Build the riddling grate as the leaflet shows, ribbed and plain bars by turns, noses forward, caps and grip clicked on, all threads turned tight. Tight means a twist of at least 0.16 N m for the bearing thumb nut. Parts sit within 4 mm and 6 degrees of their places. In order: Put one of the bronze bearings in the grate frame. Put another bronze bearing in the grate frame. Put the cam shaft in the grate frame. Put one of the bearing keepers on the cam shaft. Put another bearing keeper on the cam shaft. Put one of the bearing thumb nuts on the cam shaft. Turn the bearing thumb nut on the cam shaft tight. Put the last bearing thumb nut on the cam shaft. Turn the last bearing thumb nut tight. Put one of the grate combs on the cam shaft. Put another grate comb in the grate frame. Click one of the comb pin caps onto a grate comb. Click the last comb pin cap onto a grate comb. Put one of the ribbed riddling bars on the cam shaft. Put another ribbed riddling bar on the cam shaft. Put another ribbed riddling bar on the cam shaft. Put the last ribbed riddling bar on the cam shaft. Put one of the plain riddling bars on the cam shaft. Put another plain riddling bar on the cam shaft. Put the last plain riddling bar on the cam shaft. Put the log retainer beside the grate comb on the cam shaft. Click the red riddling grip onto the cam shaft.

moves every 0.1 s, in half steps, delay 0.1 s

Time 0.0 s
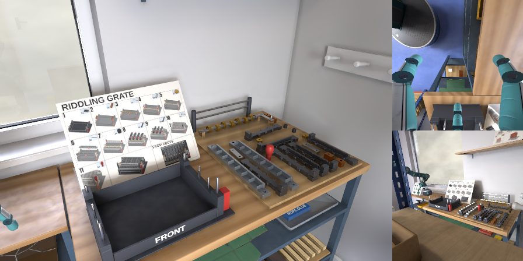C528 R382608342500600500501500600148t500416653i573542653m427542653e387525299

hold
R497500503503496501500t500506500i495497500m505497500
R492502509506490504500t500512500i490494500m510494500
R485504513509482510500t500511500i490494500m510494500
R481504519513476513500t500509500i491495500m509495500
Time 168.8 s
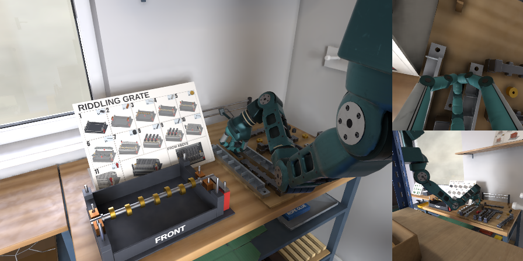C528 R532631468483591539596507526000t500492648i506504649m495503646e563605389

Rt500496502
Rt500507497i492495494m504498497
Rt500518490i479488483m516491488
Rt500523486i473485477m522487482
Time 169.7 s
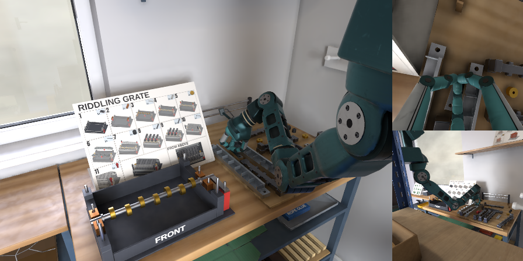C528 R532631468483591539596507526000t500492648i506504648m494503646e563605389

R499498502
R496492505t500494502i506504502m491505504
R495488507t500494501i507504502m490506504
R495486507t500495501i507504502m491505504
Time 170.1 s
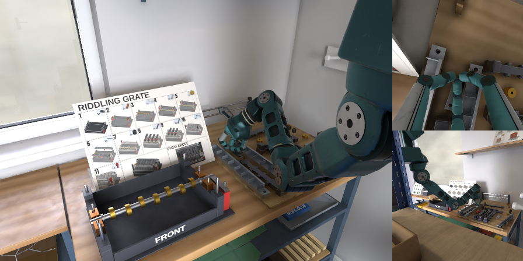C528 R531630468483591538596507526011t500485651i512507651m489506649e563605390

R496488505
Ri502501501m498501502
Rm501500500
Ri499499500
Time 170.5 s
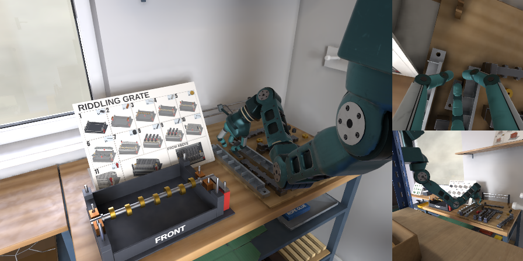C528 R530628469483591538596507526023t500481652i517510653m483510653e562603391

R499502502t500501500
R499506502m501499500
R500508500
R501508498
R500510500i499499500m500500501
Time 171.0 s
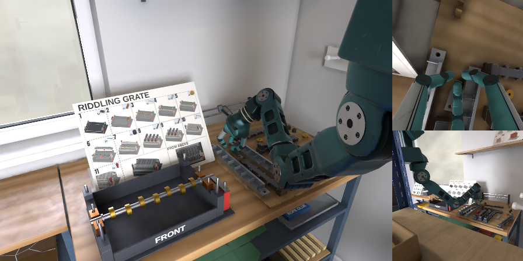C528 R530629469483591539596507526019t500482652i516509652m485508652e562603391

hold
R500508500
hold
Rm496502503
R497506501m495503503
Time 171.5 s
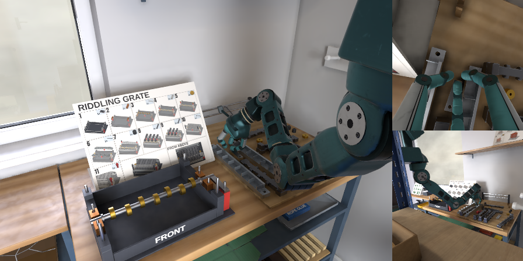C528 R531629469483591539596507526016t500482652i515509652m489507651e562604391

Rm494503503
R499504502m493504503
R502498501m493504504
R504494500m492504504
R508494497m492504504
R510500498
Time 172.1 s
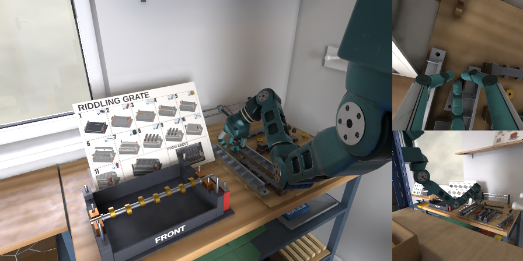C528 R531629469483591539596507526018t500482652i515509652m486508653e562604391

R505506498
R503510499
R500512500m496502501
R500514500
